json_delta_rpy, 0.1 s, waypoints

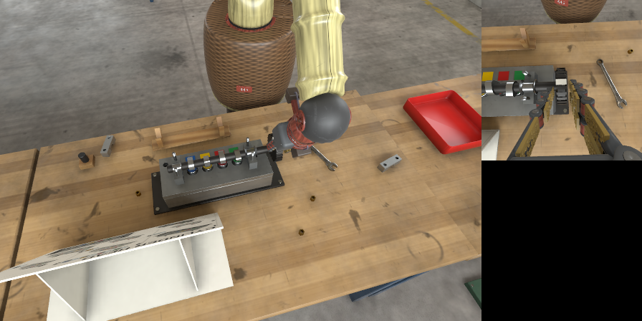R 567 142 140, -46 -19 -87, -38 92 0, 30. Base. Camera 1026 107 705, -57 -8 -82, -14 99 -1

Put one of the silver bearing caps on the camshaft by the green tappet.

{"arm": {"position": {"x": 4.2, "y": 1.6, "z": 6.3}, "rotation": {"roll": 0.4, "pitch": -0.4, "yaw": -0.1}}, "base": {"forward": 0.6, "left": 0.3, "turn_left": 0.0}}
